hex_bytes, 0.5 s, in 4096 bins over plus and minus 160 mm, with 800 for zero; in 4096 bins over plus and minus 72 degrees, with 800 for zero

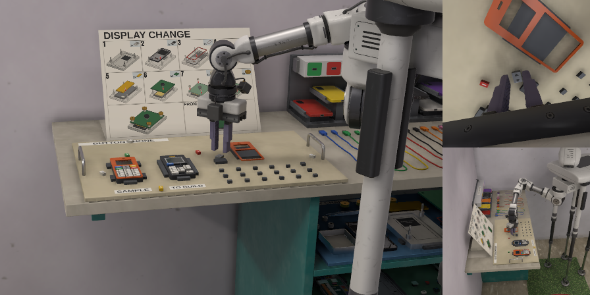R 17 593 1693, 0 100 0, 88 0 -47, 21. Base. Camera 633, 1 33 94, 100 -3 0

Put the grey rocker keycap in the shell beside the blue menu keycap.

7FE80C87A800800800CEB800800800
